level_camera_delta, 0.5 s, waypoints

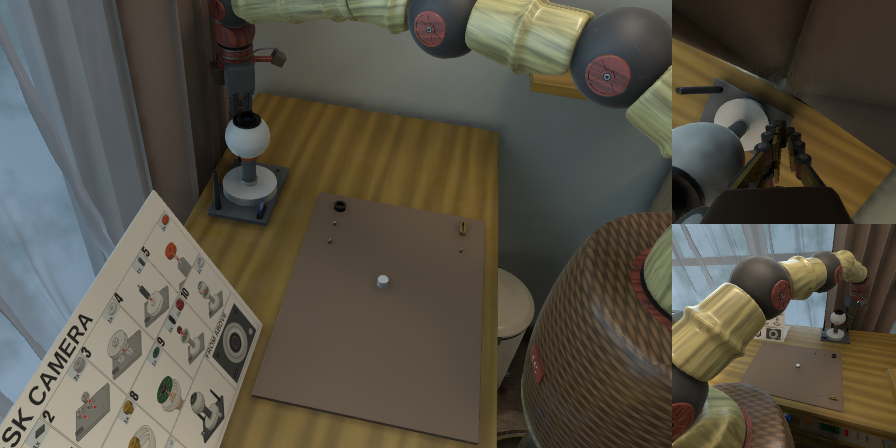R -149 740 1019, -1 100 0, -32 0 95, 8. Camera 829, 4 69 72, 100 -6 0

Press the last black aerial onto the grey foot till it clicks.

R500501499500500500492
